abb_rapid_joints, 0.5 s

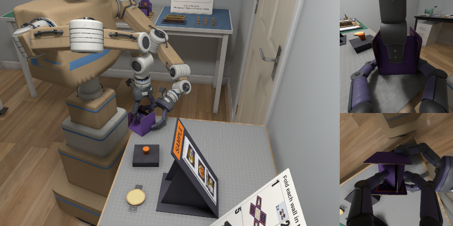R joints 110 14 -116 101 -66 13 105, 386 -151 55, 0 0 -100, 32 95 0, 34, tips 0 -25 146, 0 25 146. L joints 65 -11 -94 25 -35 59 122, 389 -144 21, -30 -92 -26, -95 31 0, 75, tips 0 48 146, 0 -43 147. Torso joints 444. Base. Camera 818 -936 727, -30 74 -59, 92 39 1
T_ROB_R: MoveAbsJ [110.4,14.1,-115.9,101.2,-65.6,13.1,104.5], vmax, fine, tool0;
T_ROB_R: g_MoveTo 33.6;
T_ROB_R: Set_thumb [0.0,-25.2,145.8];
T_ROB_R: Set_index [0.0,25.0,146.0];
T_ROB_L: MoveAbsJ [65.3,-11.2,-94.3,24.7,-34.8,58.8,121.6], vmax, fine, tool0;
T_ROB_L: g_MoveTo 74.9;
T_ROB_L: Set_thumb [0.0,48.5,146.1];
T_ROB_L: Set_index [0.0,-43.0,147.0];
Set_torso [443.7];
Set_base [0.0,0.0,0.0];

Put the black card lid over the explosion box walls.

T_ROB_R: MoveAbsJ [115.4,15.8,-113.5,101.7,-68.9,18.3,103.0], vmax, fine, tool0;
T_ROB_R: g_MoveTo 56.2;
T_ROB_R: Set_thumb [0.0,-36.5,145.9];
T_ROB_R: Set_index [0.0,36.0,146.0];
T_ROB_L: g_MoveTo 60.3;
T_ROB_L: Set_thumb [0.0,33.4,145.5];
T_ROB_L: Set_index [0.0,-22.5,144.2];
Set_base [-0.1,0.0,0.0];
